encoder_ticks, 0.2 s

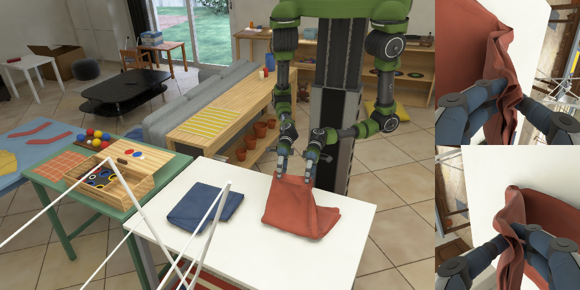R joints -28 -21 114 -66 -19 -114, 503 -64 946, 70 14 -70, -69 -14 -71, 0, tips 0 -5 145, 12 10 148, -12 11 147. L joints -44 -16 109 -88 -52 -93, 490 59 950, 75 10 -65, 64 9 76, 0, tips 0 7 145, 12 -8 147, -12 -7 148. Torso joints 693. Base. Camera 1603 404 1852, -69 -50 -52, -53 84 -9
1726,1813,3345,1298,1835,751,0,0,-5,145,12,10,148,-12,11,147,1543,1861,3286,1050,1452,990,0,0,7,145,12,-8,147,-12,-7,148,693,0,0,2048

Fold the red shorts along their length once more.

1702,1773,3315,1023,1834,1035,0,0,26,125,12,-17,133,-12,-15,134,1488,1837,3249,988,1397,1073,0,0,-22,126,12,17,134,-12,20,132,693,0,0,2048
